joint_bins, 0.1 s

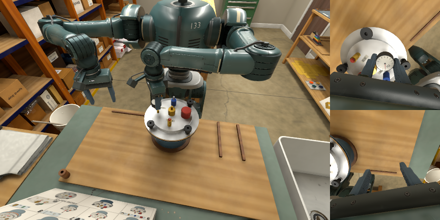R joints 102 64 -91 119 -81 95 37, 387 -261 265, 1 1 -100, 32 -95 0, 70. L joints 98 6 -91 103 -83 88 -146, 341 -60 233, 1 0 -100, -89 -45 -1, 40. Torso joints 484. Base. Camera 774 51 676, -67 -12 -74, -16 99 -1

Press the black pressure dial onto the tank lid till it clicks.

128 128 128 128 128 128 128 163 126 129 126 130 125 126 129 70 128 128 128 128
